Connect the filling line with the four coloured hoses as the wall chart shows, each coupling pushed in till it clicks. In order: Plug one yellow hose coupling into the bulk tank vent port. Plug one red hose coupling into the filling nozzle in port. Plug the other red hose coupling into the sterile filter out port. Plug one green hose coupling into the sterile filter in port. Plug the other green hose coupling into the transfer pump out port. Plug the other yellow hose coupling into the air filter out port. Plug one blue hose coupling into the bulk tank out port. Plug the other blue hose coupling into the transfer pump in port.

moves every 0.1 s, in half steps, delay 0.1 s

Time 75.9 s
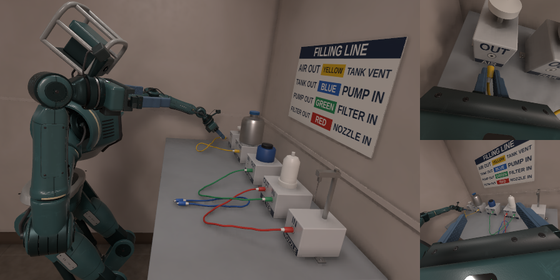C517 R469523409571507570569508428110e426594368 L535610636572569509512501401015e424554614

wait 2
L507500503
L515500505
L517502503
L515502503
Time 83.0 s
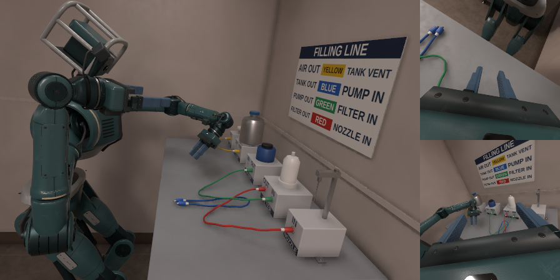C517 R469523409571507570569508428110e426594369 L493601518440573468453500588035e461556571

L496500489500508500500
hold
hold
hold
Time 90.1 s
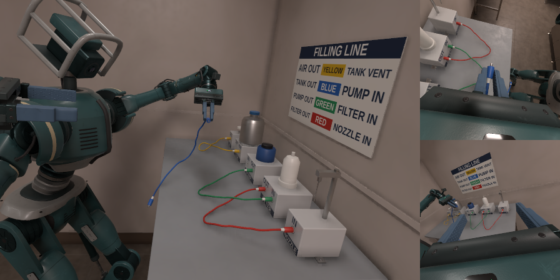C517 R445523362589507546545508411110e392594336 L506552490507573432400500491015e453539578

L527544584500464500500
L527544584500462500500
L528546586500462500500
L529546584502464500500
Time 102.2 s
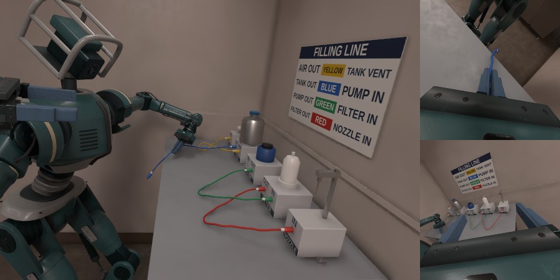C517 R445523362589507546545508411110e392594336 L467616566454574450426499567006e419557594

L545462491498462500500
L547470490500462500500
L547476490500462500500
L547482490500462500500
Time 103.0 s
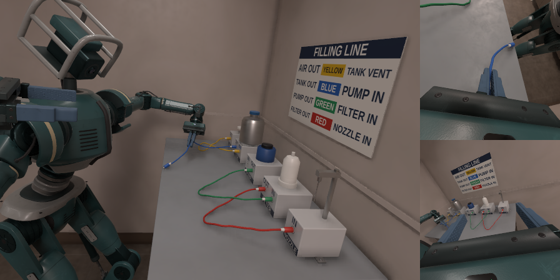C517 R445523362589507546545508411110e392594336 L486605563486574434402500520006e419557594

L548532494500464500500
L546544495500464500500
L542554496500466500500
L536556497500470498500
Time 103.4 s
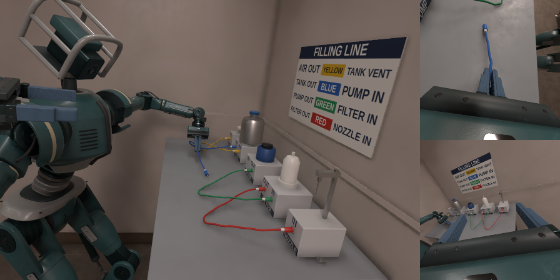C517 R445523362589507546545508411110e392594336 L498611561508574433401500488006e420557594

L528546496500478498500
L520532498500484500500
L510516500
hold
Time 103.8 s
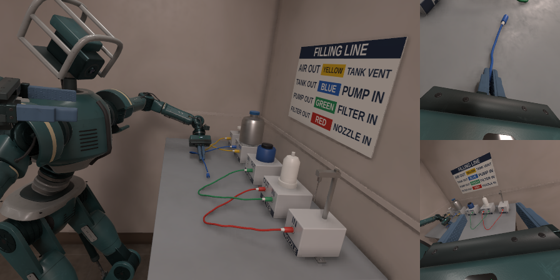C517 R445523362589507546545508411110e392594336 L504621561520574435404500471006e422558593

L500500500
hold
hold
L500500500500500500519
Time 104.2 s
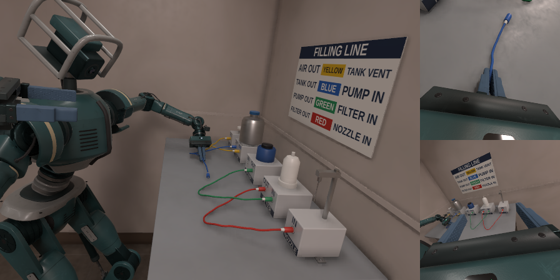C517 R445523362589507546545508411110e392594336 L505622561520574435405500470006e422558593

hold
hold
hold
hold
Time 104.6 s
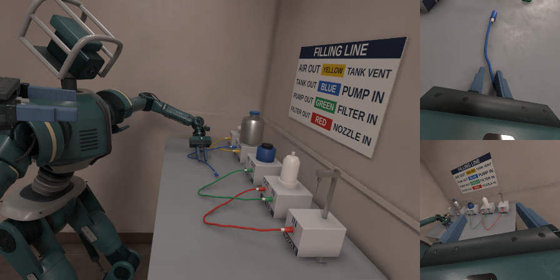C517 R445523362589507546545508411110e392594336 L505622561520574435405500470025e422558593

hold
hold
hold
hold
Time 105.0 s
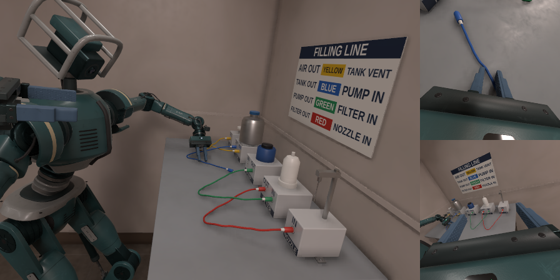C517 R445523362589507546545508411110e392594336 L505622561520574435405500470025e422558593

L502482500500494500500
L505462497500488500505
L516442489500482498500
L530432476498476498504
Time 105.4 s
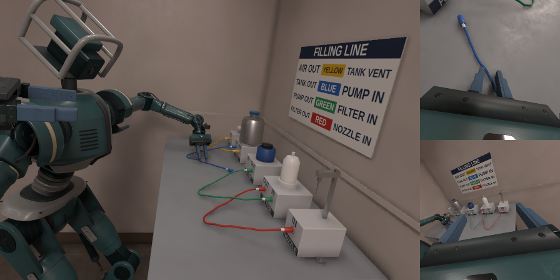C517 R445523362589507546545508411110e392594336 L505618560523574437406500466029e420557594

L547440460498472498500
L561458449498472498500
L570480441498472498500
L571500439498470500500
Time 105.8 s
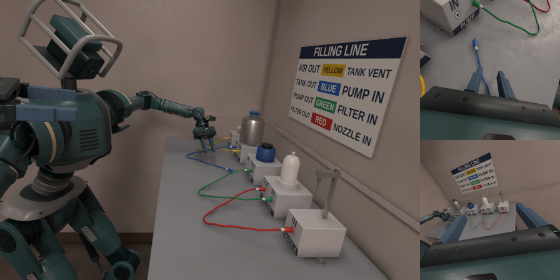C517 R445523362589507546545508411110e392594336 L513606554535573441413501450033e421557593

L564518444498472500500
L556528452498476498500
Re500500500 L540528465498484498500e536502488
L524522479500490498500
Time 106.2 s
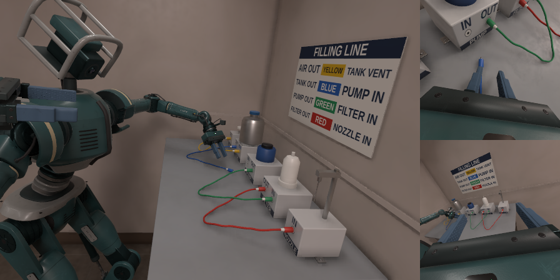C517 R445523362589507546545508411110e392594336 L529608541547572449427500432033e432559591

L513510491500494498500
hold
hold
hold
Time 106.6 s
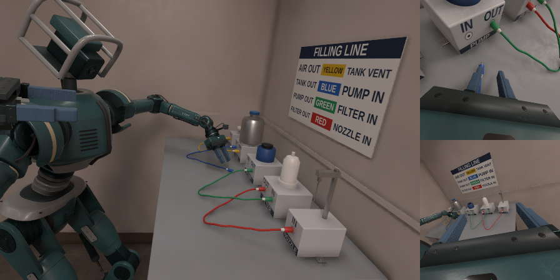C517 R445523362589507546545508411110e392594336 L532611538550571451430500429033e435559590

L511512504500494502500
L522526506500486502500
L527538505500484500500
L527542505500486498500
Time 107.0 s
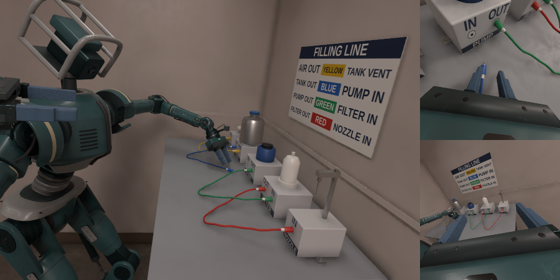C517 R445523362589507546545508411110e392594336 L535614538552571453434500425033e437560589

L518540500500492500500
L510530498
L504516497
hold
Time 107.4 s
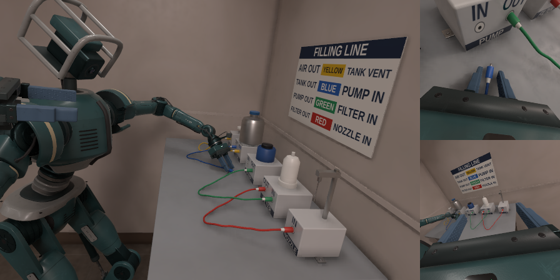C517 R445523362589507546545508411110e392594336 L539622538555571457438500421033e441561587

hold
L500500500500500500467
hold
hold
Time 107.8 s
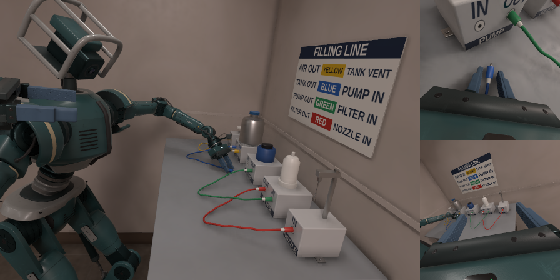C517 R445523362589507546545508411110e392594336 L539622538555571457439500421027e441562587

hold
hold
hold
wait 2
L502492500500492500500
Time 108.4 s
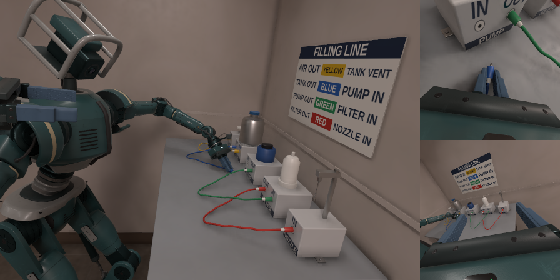C517 R445523362589507546545508411110e392594336 L539622538555571457439500421015e441562587

L504482501500484500500
L506472501500476500500
L508470500500468502500
L512470498500464500500
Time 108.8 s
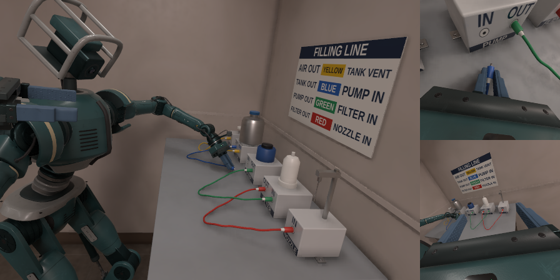C517 R445523362589507546545508411110e392594336 L540618538561571465450500413015e440560587

L513474495500464500500
L515478493500464500500
L515482493500462500500
L517486492500462500500
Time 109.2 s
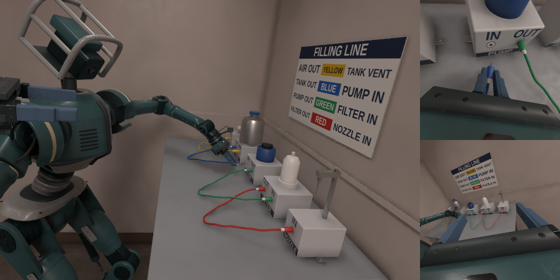C517 R445523362589507546545508411110e392594336 L543613537568572482475500403015e442560586

L517488492500464500500
L516492491500466500500
L516494491500468500500
L513496491500474500500
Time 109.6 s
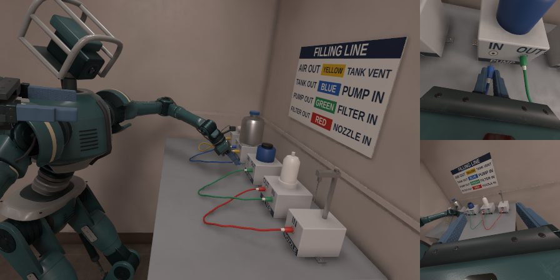C517 R445523362589507546545508411110e392594336 L546611535570571501501500400015e449560582

L507500494500484500500e518494488
L502500498500492500500
hold
hold
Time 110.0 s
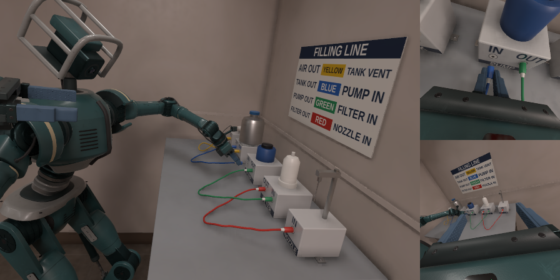C517 R445523362589507546545508411110e392594336 L548610535570571508512500401015e454560579

hold
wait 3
L508502500
L515502501
L516502501
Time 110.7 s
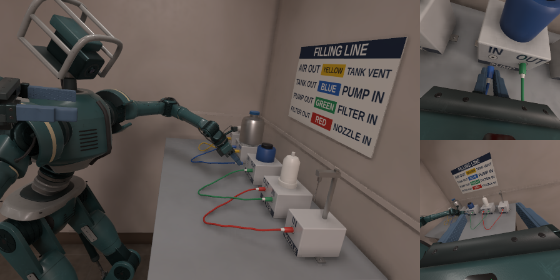C517 R445523362589507546545508411110e392594336 L549610535570571509512500401015e454560579

L515502501
L513502502
L513500502
L515500501
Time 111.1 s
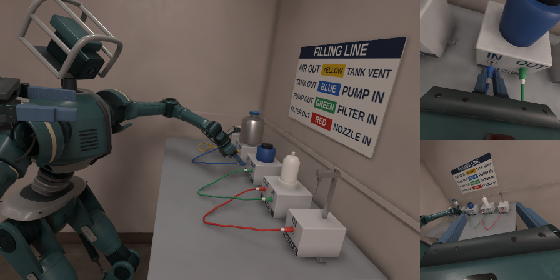C517 R445523362589507546545508411110e392594336 L552611535570571509512500401015e456560577

L516500501
L519500502
L521502504
L523502503
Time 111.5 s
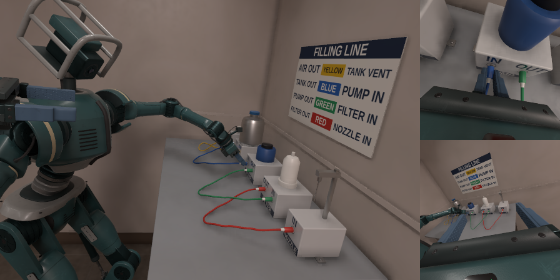C517 R445523362589507546545508411110e392594336 L554611535569572509512500401015e457560576

L523502503
hold
hold
L506500501
L498500500
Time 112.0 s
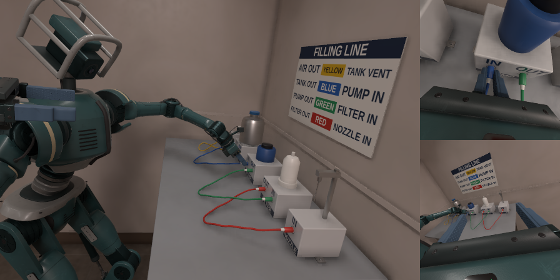C517 R445523362589507546545508411110e392594336 L555611535569572508512500401015e458560576

hold
L498500498
hold
hold
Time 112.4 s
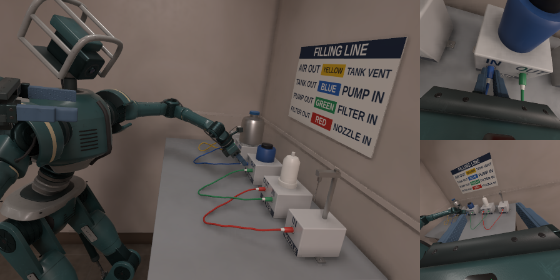C517 R446523362589507546545508411110e392594336 L555611535570571509512500401015e458560576

L498500498500500500519
hold
L498500500
hold
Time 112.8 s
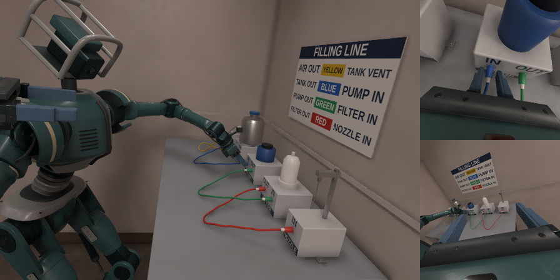C517 R445523362589507546545508411110e392594336 L554611535570571509512500401032e458560576

hold
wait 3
L489482498500500500507
L475464497500500500514
L456444495
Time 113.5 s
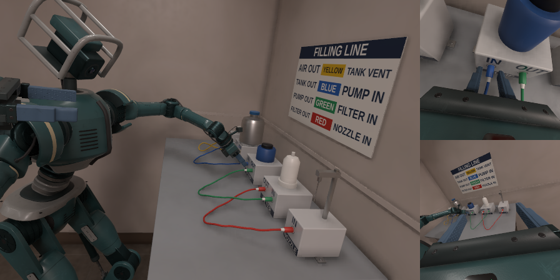C517 R446523362589507546545508411110e392594336 L554610535570571509512500401037e457560577

L442434494500500500504
L429432492
L423434491
L423442491
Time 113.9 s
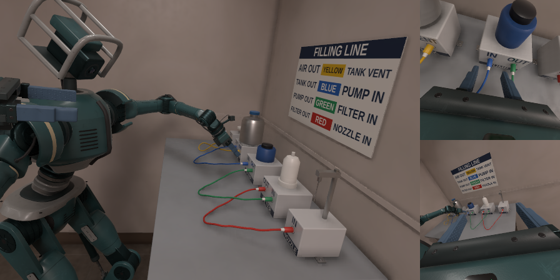C517 R445523362589507546545508411110e392594336 L542596534570571509512500401050e450557582

L429450492
L446462495
L464474495
L483488497
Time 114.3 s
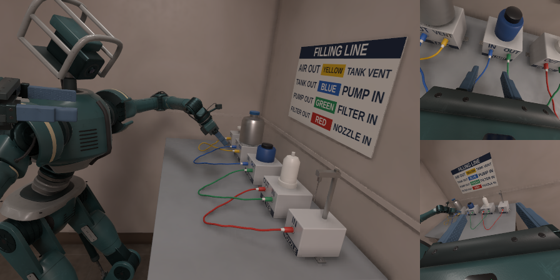C517 R445523362589507546545508411110e392594336 L527585532570571509512500401050e443555586

hold
hold
hold
hold
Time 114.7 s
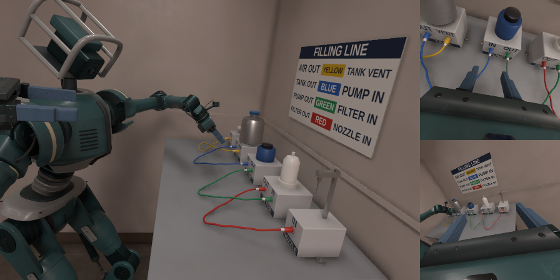C517 R445523362589507546545508411110e392594336 L525583532570571509512500401050e442555587

hold
hold
hold
hold
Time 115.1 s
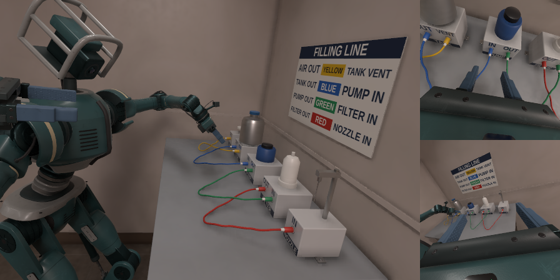C517 R445523362589507546545508411110e392594336 L525583532570571509512500401050e442555587

hold
hold
hold
hold
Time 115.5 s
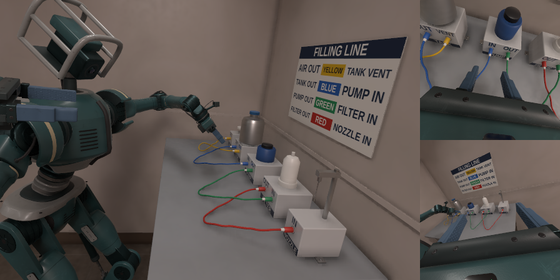C517 R445523362589507546545508411110e392594336 L525583532570571509512500401050e442555587

done
